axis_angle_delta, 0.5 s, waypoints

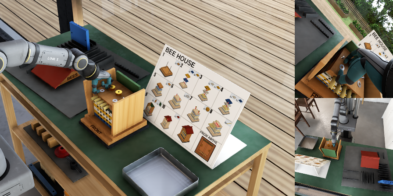R 543 12 152, 0 0 -100, 100 1 0, 15, tips 13 20 91, 14 57 92, 6 37 55. Base. Camera -183 -1114 1131, 51 61 -60, 77 -64 1

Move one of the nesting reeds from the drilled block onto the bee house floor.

position: 0.1 -0.4 2.4; gripper: 1.6; thumb: 0.0 -0.1 0.0; index: 0.0 0.2 0.0; middle: -0.1 0.1 1.0
base: 0.0 0.0 0.0
